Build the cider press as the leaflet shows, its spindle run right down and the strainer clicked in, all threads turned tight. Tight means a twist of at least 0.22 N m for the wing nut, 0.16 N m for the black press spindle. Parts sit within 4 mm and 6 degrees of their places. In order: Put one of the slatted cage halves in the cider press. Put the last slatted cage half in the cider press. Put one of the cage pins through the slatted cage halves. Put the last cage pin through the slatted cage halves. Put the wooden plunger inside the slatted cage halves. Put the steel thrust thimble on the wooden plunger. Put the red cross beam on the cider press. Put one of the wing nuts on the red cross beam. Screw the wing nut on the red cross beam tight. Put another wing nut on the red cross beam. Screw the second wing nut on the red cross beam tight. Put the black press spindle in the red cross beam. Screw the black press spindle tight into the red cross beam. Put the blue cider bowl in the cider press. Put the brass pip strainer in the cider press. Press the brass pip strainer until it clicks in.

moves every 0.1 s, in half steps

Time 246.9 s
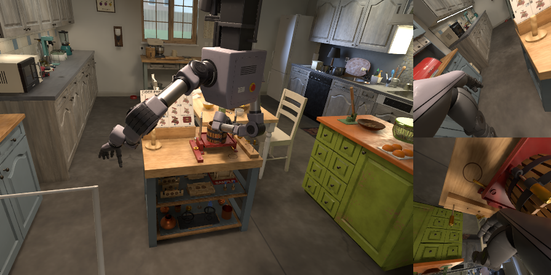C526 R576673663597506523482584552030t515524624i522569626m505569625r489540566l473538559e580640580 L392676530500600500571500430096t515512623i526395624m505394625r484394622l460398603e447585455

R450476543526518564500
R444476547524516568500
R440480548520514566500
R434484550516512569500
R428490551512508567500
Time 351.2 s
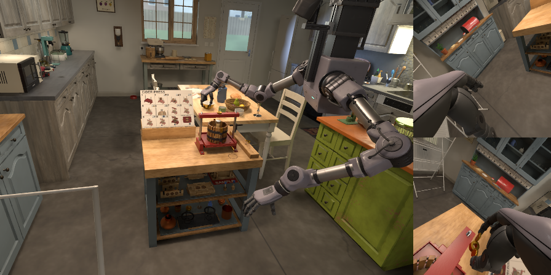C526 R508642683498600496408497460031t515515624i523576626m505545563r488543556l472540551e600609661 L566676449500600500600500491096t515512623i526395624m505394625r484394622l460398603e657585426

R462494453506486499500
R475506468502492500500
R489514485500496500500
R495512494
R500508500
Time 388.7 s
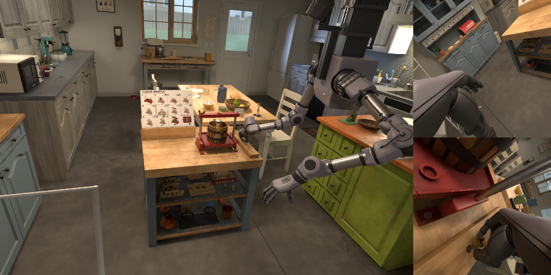C526 R593714692539591511445513582010t515529624i522564626m505544574r489540566l473538560e663642645 L590676470500600500600500491096t515512623i526395624m505394625r484394622l460398603e681585447

hold
R500502500
hold
hold
hold
Rt500504500i499495500
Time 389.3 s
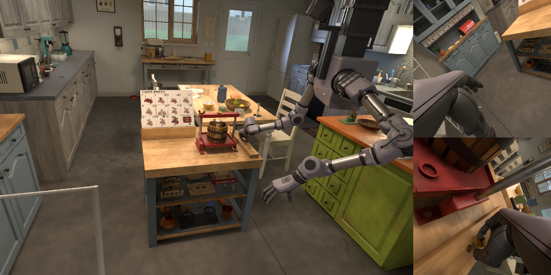C526 R593714692539591511445513582010t515529624i522564626m505544574r489540566l473538560e663642645 L590676470500600500600500491096t515512623i526395624m505394625r484394622l460398603e681585447

Rt500505500i499494500
Rt500505500i499494500
Rt500505500i499493499
Rt501502499i500496498l500500499
Rt501507498i499492497m500500498r500500498l500500498
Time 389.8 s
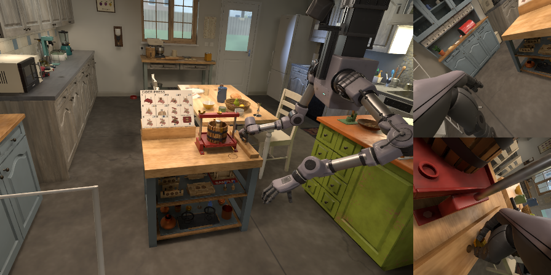C526 R593714692539591511445513582003t514533625i521558626m505544574r489540566l473538559e663642645 L590676470500600500600500491096t515512623i526395624m505394625r484394622l460398603e681585447

Rt502511496i499490496m500500497r500500497l500500497
Rm500500497r500500497
R500498500m500500497r500500497l500500498
R500496500i499490496m500500497r500500497l500500498
R500490500m500500497r500500497l500500498
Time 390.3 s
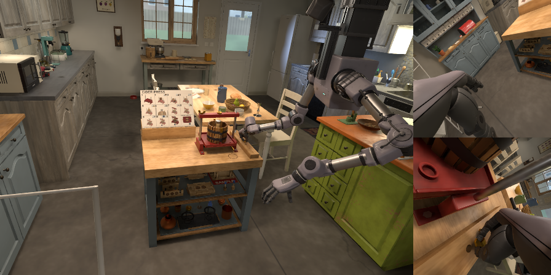C526 R593714692539591511445514582002t514534624i521558625m505544569r489540561l473538556e664642645 L590676470500600500600500491096t515512623i526395624m505394625r484394622l460398603e681585447

R500480500
R500474500m500500497r500501497l500501498
R500472500
R500476500m500500497r500501498l500501498
R500482500
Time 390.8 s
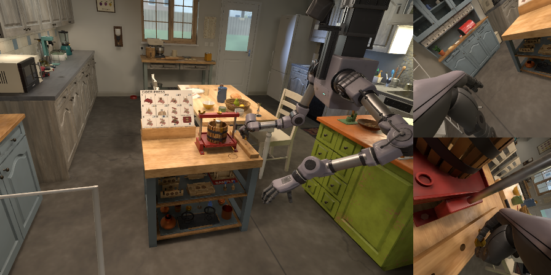C526 R594708692539591511445513582002t514534624i521557625m505544565r488541557l473539553e665642646 L590676470500600500600500491096t515512623i526395624m505394625r484394622l460398603e681585447

R500490500m500501498r500501499l500501498
hold
hold
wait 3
R498496502496500500500t504515495i499485494
R494492505490500501500t504518494i499482493r500501499
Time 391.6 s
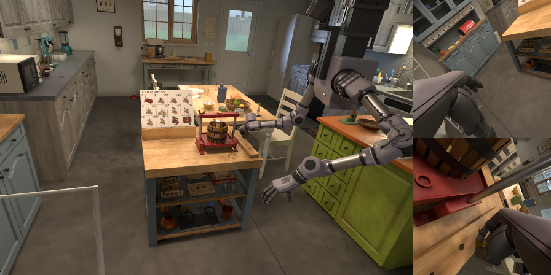C526 R593707692539592510445514582002t514534624i521557625m505545563r488542557l472540551e666642646 L590676469500600500600500491096t515512623i526395624m505394625r484394622l460398603e681585447

R491484509480498504500
R489476513470496505500
R489470515464492505500i498482492
R487464515460488506500
R487460511458484504500
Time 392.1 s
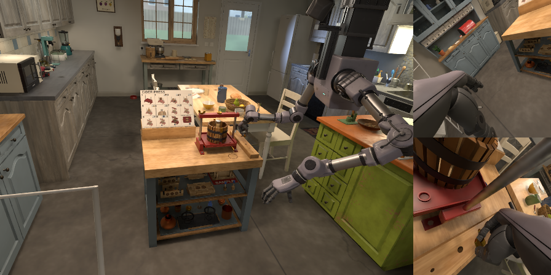C526 R591700694535593487439533572001t513535624i521557626m505545563r488543556l472540551e667641658 L590676470500600500600500491096t515512623i526395624m505394625r484394622l460398603e681585447

R489458511458482504500
R491456509460478506500
R495454509461476508500
R497452506463474507500
R496448504463474509500
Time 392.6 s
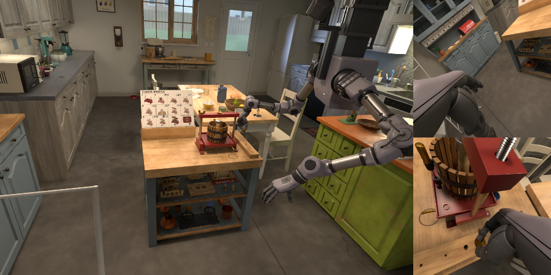C526 R589689695536586463425550543001t513535624i521557626m505545563r488543556l472540551e668633679 L590676470500600500600500491096t515512623i526395624m505394625r484394622l460398603e681585447

R498444504461474512500
R500440504461474512500
R502438504463476513500
R502434500461478518500
R500430498460480522500
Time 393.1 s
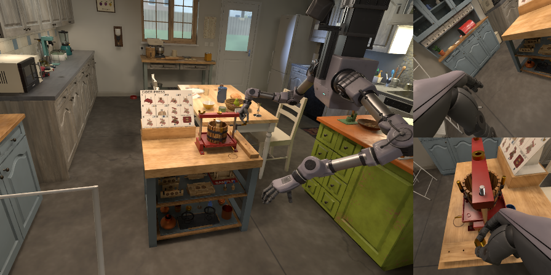C526 R589672694537574444413548506001t513535624i521557626m505545563r488543556l472540551e671620697 L590676470500600500600500491096t515512623i526395624m505394625r484394622l460398603e681585447

R498430496460482526500
R488426497463484532500
R480424498463488538500
R464424501462498548500t506518494
R452432506465508551500
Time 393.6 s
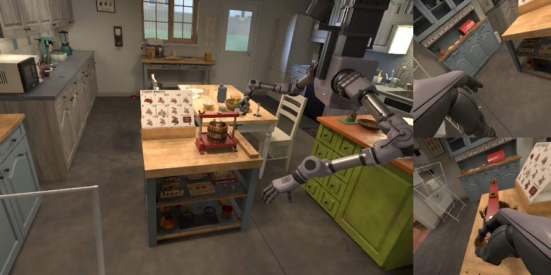C526 R584652692524562425403516483001t514535624i521557626m505545563r488543556l472540551e673608709 L590676470500600500600500491096t515512623i526395624m505394625r484394622l460398603e681585447

R447452513470516547500
R445468515474520541500
R461490510480516528500
R474506506488512517500
R488512503495506509500
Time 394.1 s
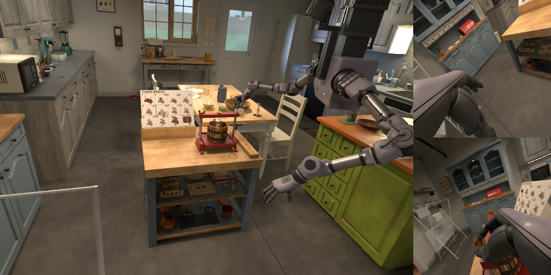C526 R572645695495549413402483496001t515534624i521557626m505545563r488543556l472540551e670608708 L590676470500600500600500491096t515512623i526395624m505394625r484394622l460398603e681585447

R496510500
R500506500
R500504500500502500500
hold
hold
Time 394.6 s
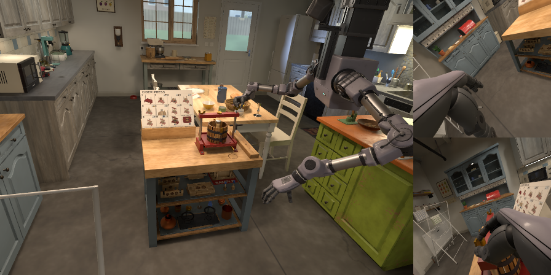C526 R571647695493548413402481497002t515534624i521557626m505545563r488543556l472540551e670609707 L590676470500600500600500491096t515512623i526395624m505394625r484394622l460398603e681585447

hold
hold
R500502502498500500500
R500506502496500502500
R500508500494500503500
R500508500494500503500
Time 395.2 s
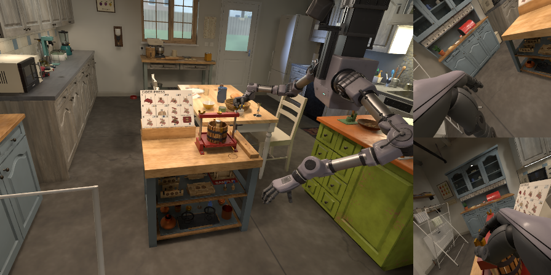C526 R571648695492546411402480498002t515534624i521557626m505545563r488543556l472540551e669610706 L590676470500600500600500491096t515512623i526395624m505394625r484394622l460398603e681585447

R500508500494500503500
R500508502494500503500
R500506500
R500502502498500500500
hold
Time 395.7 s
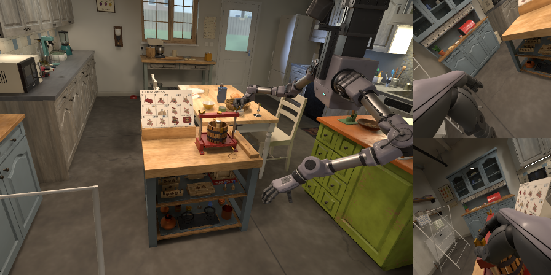C526 R571649695492542410402478499002t515534624i521557626m505545563r488543556l472540551e667611705 L590676470500600500600500491096t515512623i526395624m505394625r484394622l460398603e681585447

R500500500
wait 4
R500502500
R500504500
R500506500
R500508500
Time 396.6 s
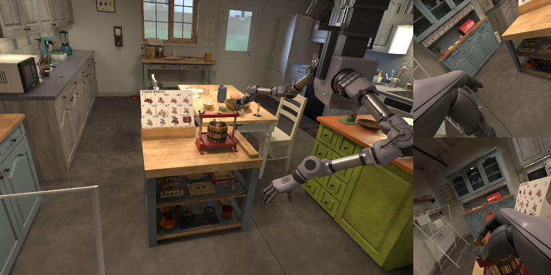C526 R571650695492542410402478499002t515534624i521557626m505545563r488543556l472540551e667612705 L590676470500600500600500491096t515512623i526395624m505394625r484394622l460398603e681585447

R500508500
hold
hold
hold
R500502500
R500504500
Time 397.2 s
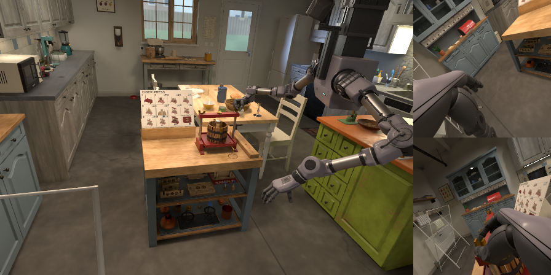C526 R571651695492542410402478499002t515534624i521557626m505545563r488543556l472540551e666612704 L590676470500600500600500491096t515512623i526395624m505394625r484394622l460398603e681585447

R500506500500502500500
R500506500500506500500
R504506498500518500500
R506504495500528500500
R507502491500538500500
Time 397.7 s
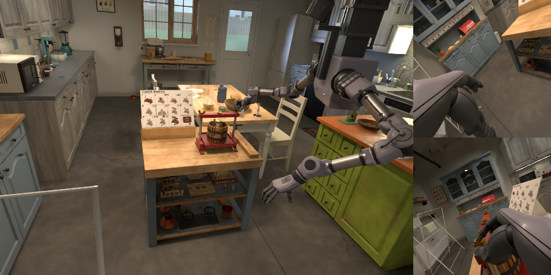C526 R572652695482543411403479510002t515534624i521557625m505545563r488543556l472540551e673612706 L590676470500600500600500491096t515512623i526395624m505394625r484394622l460398603e681585447

R507502491500542500500
R507502491498536500500
R505502491498530500500
R503502494500520500500
R502502496500512500500
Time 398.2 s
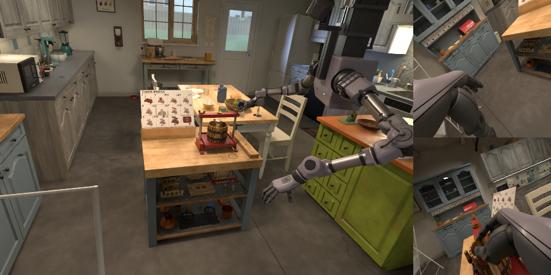C526 R572652693457542421410479538001t515535624i521557626m505545563r488543556l472540551e687606710 L590676470500600500600500491096t515512623i526395624m505394625r484394622l460398603e681585447

hold
hold
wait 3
R500500498t502509497i499491496
R500498498t500501500i500499500
Rt500499500i500501500
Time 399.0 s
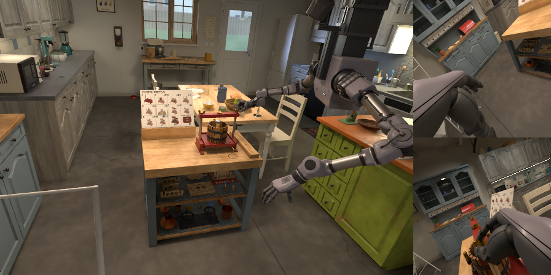C526 R572652693455542421411479540003t514534624i521558626m505545563r488543556l472540551e688605710 L590676470500600500600500491096t515512623i526395624m505394625r484394622l460398603e681585447

hold
R498500500t501499500
Rt501499500i500501500
Rt501496500i501505500m500500501
Rt501495500m500499505r500498504l500499504
Rt500497500m500500506r500499505
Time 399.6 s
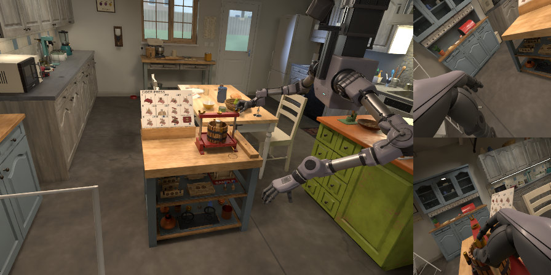C526 R572652693455542421411479540011t515528624i522563626m505544566r488542558l473539553e688605710 L590676470500600500600500491096t515512623i526395624m505394625r484394622l460398603e681585447

R500498500m500500506r500499505l500499505
R502494502t500496500i501504500m500500506r500499505l500499504
R505488506502500500500t500493500i501507500r500499505l500499504
R505478512506496501500t500490500i501510500r500499504
R505470512514488501500t500489500i501511500m500500501
